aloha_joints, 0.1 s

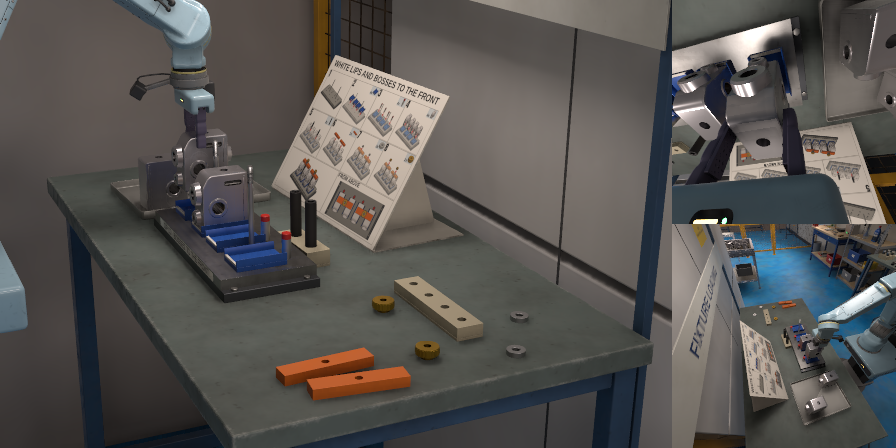R joints -22 22 -21 106 -8 63 -20, 523 45 180, 0 0 -100, 0 100 0, 51. Torso joints 520. Base. Camera -64 -1854 707, 40 86 -33, 91 -42 0
[-0.379, 0.389, -0.365, 1.844, -0.132, 1.094, -0.353, 0.70, 0.520, 0.000, 0.000, 0.000]

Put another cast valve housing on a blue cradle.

[-0.386, 0.385, -0.369, 1.845, -0.138, 1.093, -0.341, 0.57, 0.520, 0.000, 0.000, 0.000]
